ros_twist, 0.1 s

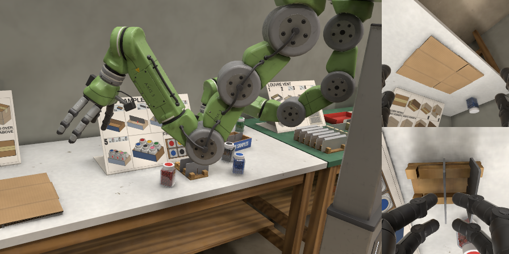R 515 -34 98, 9 26 -96, -95 32 0, 17, tips 18 -16 147, 18 16 147, -18 16 146, -18 -16 146. L 478 486 302, 39 25 -89, -41 91 8, 126, tips 18 74 147, 18 -74 147, -18 -74 147, -18 74 147. Base. Camera -274 974 594, 60 -74 -30, -76 -64 7

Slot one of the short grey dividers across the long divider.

right_twist: {linear: {x: 0.007, y: 0.021, z: -0.080}, angular: {x: 0.00, y: 0.00, z: 0.00}}
right_gripper: {position: 0.017}
right_thumb: {thumb_x: 0.000, thumb_y: 0.000, thumb_z: 0.000}
right_index: {index_x: 0.000, index_y: 0.000, index_z: 0.000}
right_middle: {middle_x: 0.000, middle_y: 0.000, middle_z: 0.000}
right_ring: {ring_x: 0.000, ring_y: 0.000, ring_z: 0.000}
left_twist: {linear: {x: 0.000, y: 0.000, z: 0.000}, angular: {x: 0.00, y: 0.00, z: 0.00}}
left_gripper: {position: 0.126}
left_thumb: {thumb_x: 0.000, thumb_y: 0.000, thumb_z: 0.000}
left_index: {index_x: 0.000, index_y: 0.000, index_z: 0.000}
left_middle: {middle_x: 0.000, middle_y: 0.000, middle_z: 0.000}
left_ring: {ring_x: 0.000, ring_y: 0.000, ring_z: 0.000}
cmd_vel: {linear: {x: 0.000, y: 0.000}, angular: {z: 0.00}}
